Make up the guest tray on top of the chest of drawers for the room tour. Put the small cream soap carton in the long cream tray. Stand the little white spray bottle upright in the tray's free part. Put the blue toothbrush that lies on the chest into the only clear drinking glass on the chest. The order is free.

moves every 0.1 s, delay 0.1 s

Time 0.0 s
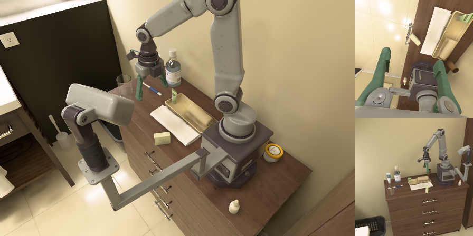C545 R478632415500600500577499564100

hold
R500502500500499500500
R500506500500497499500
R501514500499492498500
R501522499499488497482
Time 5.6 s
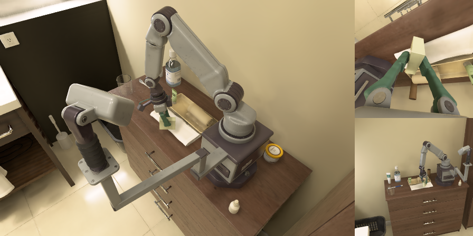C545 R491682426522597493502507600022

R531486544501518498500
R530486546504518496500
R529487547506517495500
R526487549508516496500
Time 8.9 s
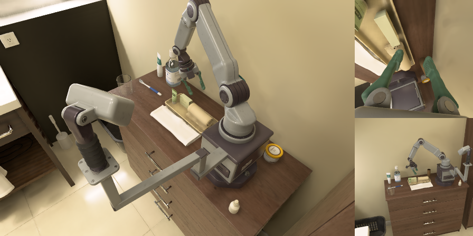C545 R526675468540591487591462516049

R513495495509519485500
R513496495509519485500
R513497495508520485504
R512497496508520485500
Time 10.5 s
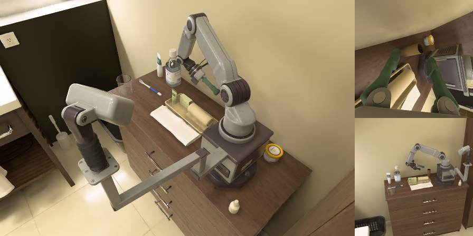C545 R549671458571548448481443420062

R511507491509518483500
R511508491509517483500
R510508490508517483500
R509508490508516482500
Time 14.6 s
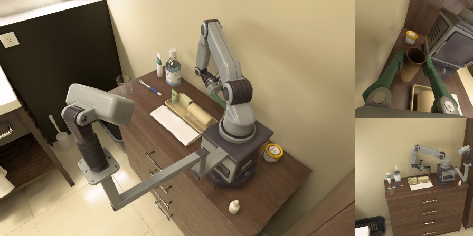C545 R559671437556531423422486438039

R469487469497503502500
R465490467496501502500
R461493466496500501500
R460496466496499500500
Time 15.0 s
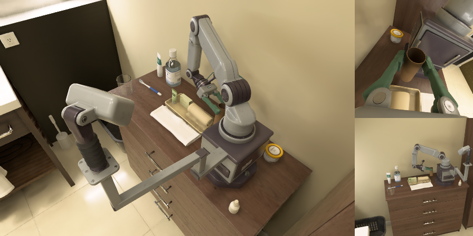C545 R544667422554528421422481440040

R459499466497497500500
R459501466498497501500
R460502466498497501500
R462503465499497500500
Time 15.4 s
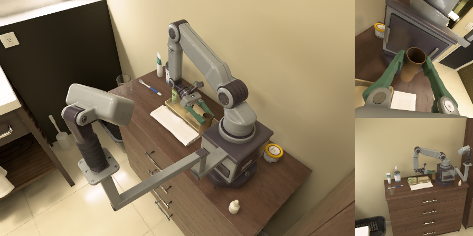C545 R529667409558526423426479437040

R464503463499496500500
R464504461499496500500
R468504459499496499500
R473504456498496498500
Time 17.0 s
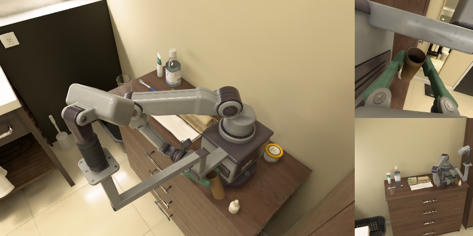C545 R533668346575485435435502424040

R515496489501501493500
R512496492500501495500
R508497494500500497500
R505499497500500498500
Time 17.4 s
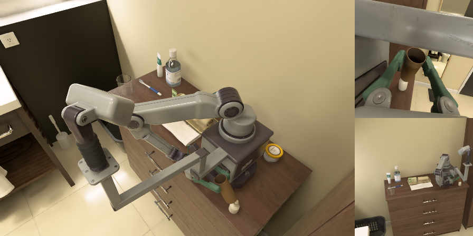C545 R538666342573480435435508425040

R502500499
hold
hold
R501501499501498501500
R503502498501497502500
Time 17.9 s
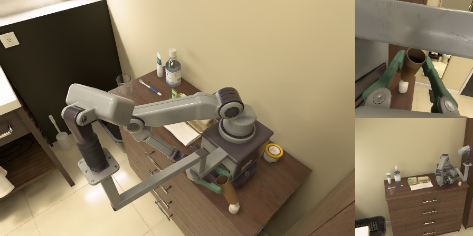C545 R539666341573479435435508425040

R506504496501494503500
R509506495501492505500
R507506496501494505500
R504504498501497503500
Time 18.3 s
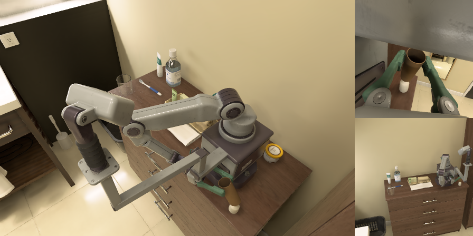C545 R541668340579484441441507419040

R502501499501498501500
R501500500
hold
hold
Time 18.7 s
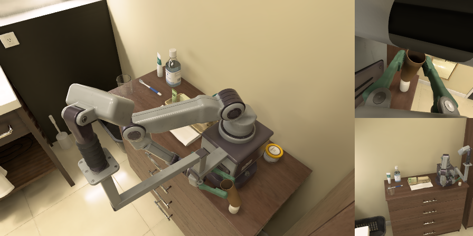C545 R542669339582487444444506417040

R501502500501501501500
R502505499502502502500
R503508497505503504500
R504510495508504506500
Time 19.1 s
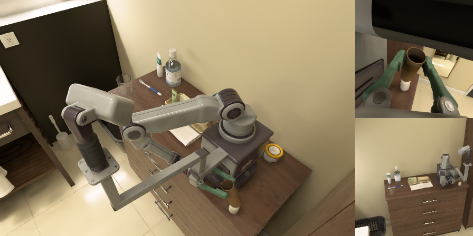C545 R543670339581490442442507419040

R503510495509504506500
R502510495508504504500
R502509496507503503500
R501509497505502503500
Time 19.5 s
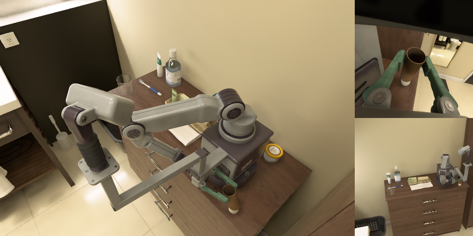C545 R544675337577503436437512424040

R500510499502501506500
R499510501500499509500
R496508503500499513500
R494506506501499515500
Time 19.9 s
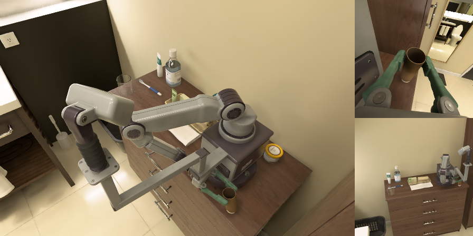C545 R544679337576513437435507424040

R492504508502500512500
R491503508502500507500
R494501506502500503500
R496500504501500502500
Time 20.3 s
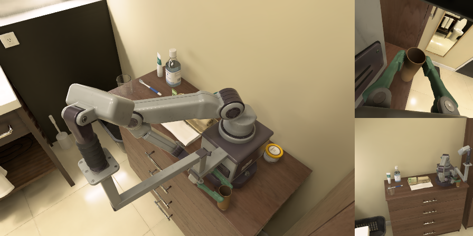C545 R541681340573526437435499424040

hold
R500500500500500500500
hold
R500500500
R499500501
R495500504
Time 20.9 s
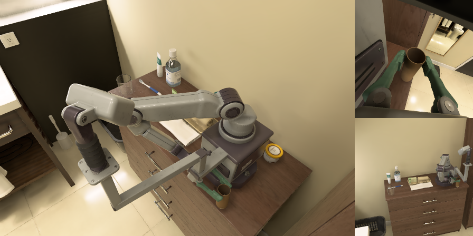C545 R540680341573527437435499424040

R491500509501501501500
R485500517502501501500
R481500523502501501500
R478500526502502501500
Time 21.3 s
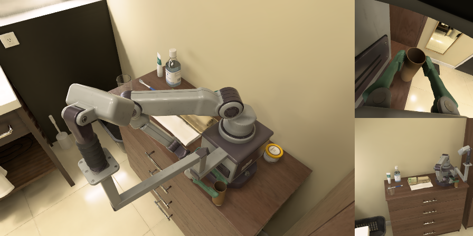C545 R536680345572529437434499425040

R478500526501503501500
R478500526500504500500
R479500526500505500500
R479500526500505500500
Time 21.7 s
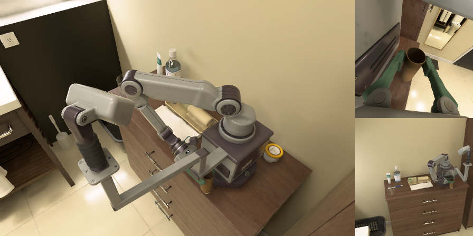C545 R525681358567531433429499429040

R478500526500505500500
R478499526500506501500
R480499526499507502500
R481500526499511502500
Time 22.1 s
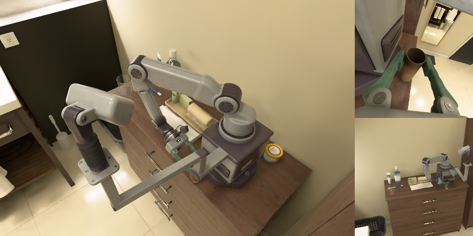C545 R517680368561532428424499435040

R482500526499516501500
R485500523499516501500
R488500520498513501500
R491500517499510501500
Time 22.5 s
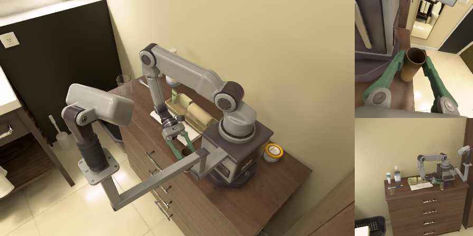C545 R509680379544531416412496452039

R493500515499508501500
R495500510499506501500
R497500506
R499499502500501500500
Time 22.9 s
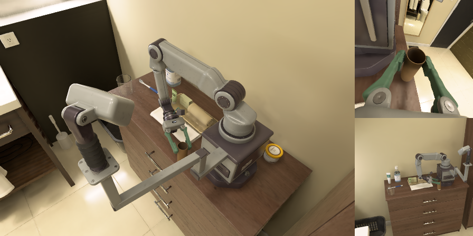C545 R506680385533530410407494464040

R501497500
R501492499500500501500
R501487499499500502500
R502483499498499502500
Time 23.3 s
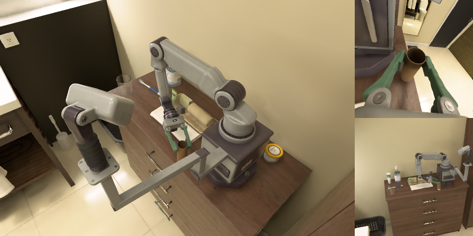C545 R506679385532530410407493465040

R503479501498497502500
R503473502498495503500
R504469503497493504500
R504475502497494503500
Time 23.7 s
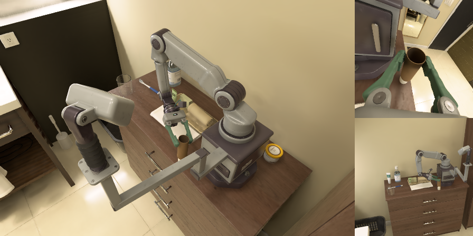C545 R507668386535530411409488460040

R502484501498496501500
R501493501
R500498500500499500500
hold
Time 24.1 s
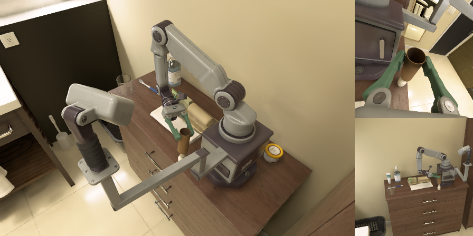C545 R508661387539528412412485456040

hold
R505500505499500500500
R510499510499499500500
R519500519498498500500
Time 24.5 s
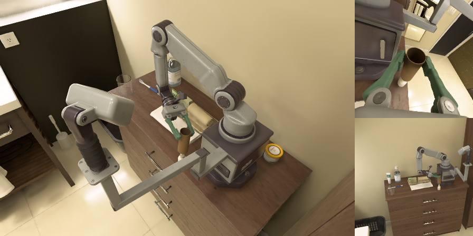C545 R509661387539528412412485455040

R528501527498497500500
R535503533498497501500
R539505536499496501500
R540507537500496500500
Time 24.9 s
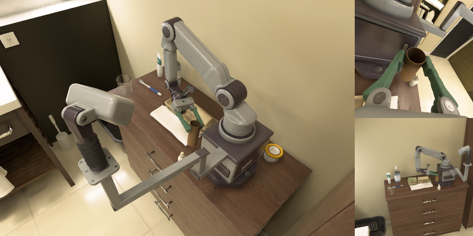C545 R522662400542526413413482453040

R540508537500496500500
R541508537501496500500
R542508537503496500500
R541508536504496500500
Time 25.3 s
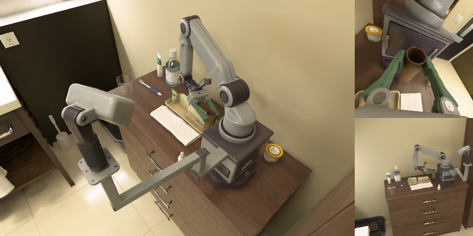C545 R537665414545526414415482450040

R541509536504496499500
R540513536503494497500
R537517535502492496500
R527521529502492497500
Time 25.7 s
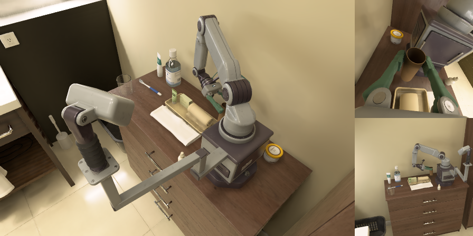C545 R557670432551529419418486444039

R517523522502492498500
R509521514502494499500
R503518506
R501513502501499500500
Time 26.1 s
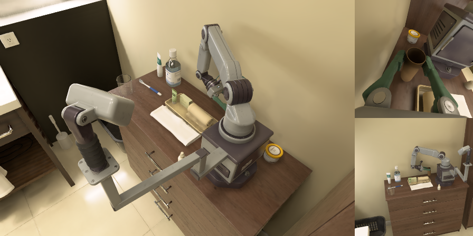C545 R563678440558529424423490437039

R500509501
R500506501
R500503500500500500522
hold
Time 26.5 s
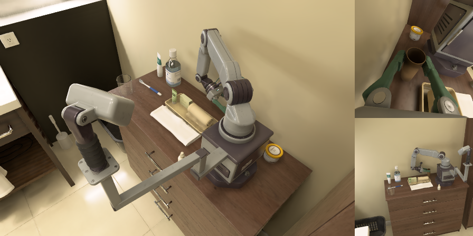C545 R564683441559530425424490436040

hold
hold
hold
hold
R497497503
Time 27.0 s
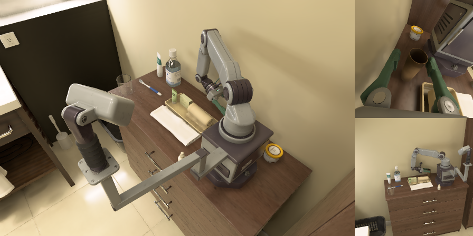C545 R564683441559530425424490436062

R494493506500499501500
R490484509500498505500
R488474510499496511500
R490467504498493517500
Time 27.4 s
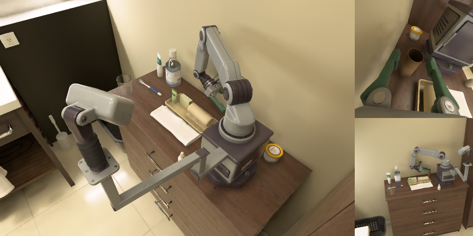C545 R560676444559534427427484434062

R493466496496490520500
R492473489493487520500
R489480485491485519500
R486487484489484516500
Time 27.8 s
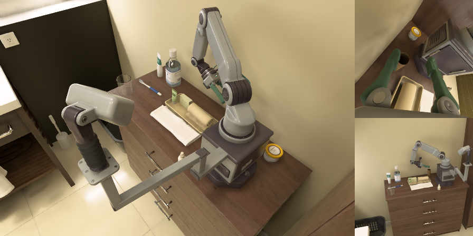C545 R556665441559545433446461425062

R484492483487483514497
R483496482486482512500
R483499482485482511500
R483501483484482509500
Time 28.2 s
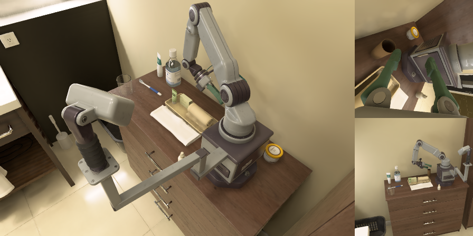C545 R549662434567546442477438425059

R484502483484482508500
R485503483484482507500
R485503484483482507500
R486503485483482507500
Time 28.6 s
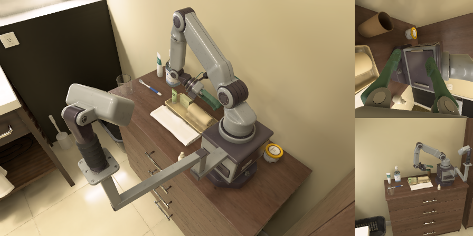C545 R543663426577541451505420441059

R487503486483482506500
R487503487483483506500
R487503488483483507500
R488502489483483508500
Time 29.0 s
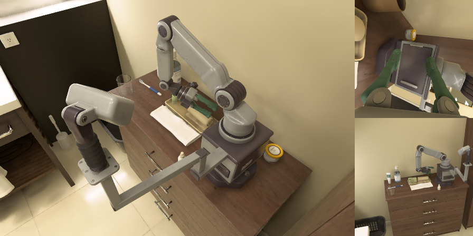C545 R537664420586537464526409468059

R488502490483482508500
R487502491483482508500
R487502492483483508500
R487502492483484508500
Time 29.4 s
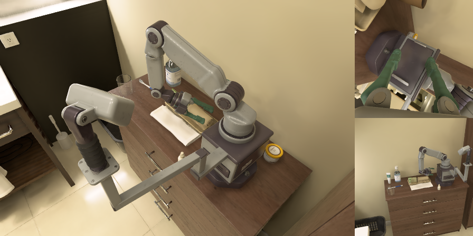C545 R531665416589540478541409502059

R486503492482483508500
R485504491482483508500
R485504490483483508500
R485505490482483509500
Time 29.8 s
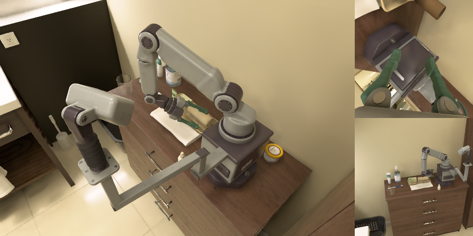C545 R525666412588546490546420538059

R485506489482484508500
R485507487483484508500
R484507486483483508500
R484508485482483508500
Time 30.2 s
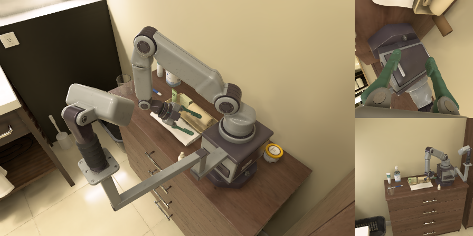C545 R518669407583556499541440569059

R484509484482483508500
R485509482483482507500
R485510480483482507500
R485511480483482507500
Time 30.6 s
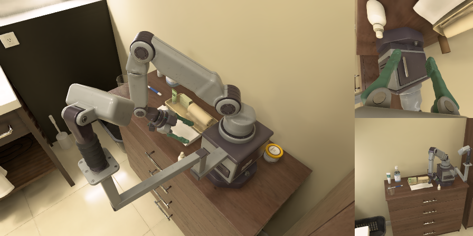C545 R511673399576565505524465591059

R486512479483482507500
R486512477483482507500
R487511478485483506500
R491509483489487505500
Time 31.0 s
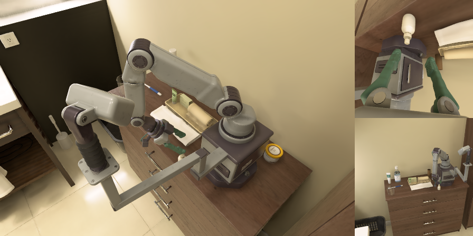C545 R505678389567573507499491600059

R495506490493493503500
R498502495496497501500
hold
hold
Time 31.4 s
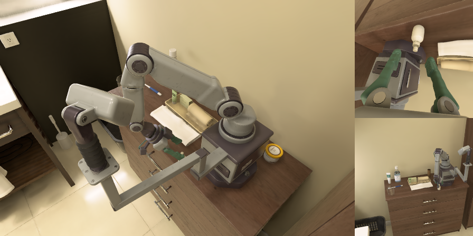C545 R503680385564576507488500599059

hold
R499507500
R499515499
R502524499
R504531500
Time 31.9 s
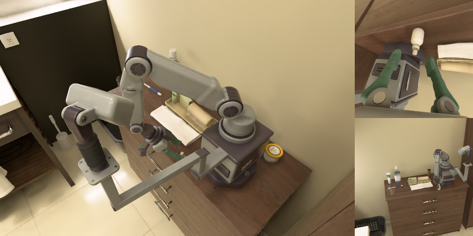C545 R503685385564576507489500599059

R505532501
R504527501500500501500
R502517500
R501508500
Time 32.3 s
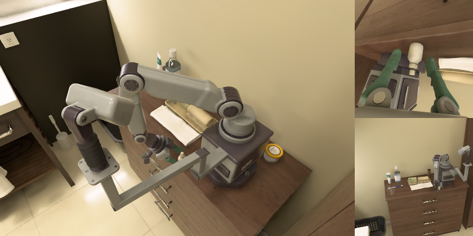C545 R505697385564576507489500599059

hold
hold
R501500500500500500469
hold
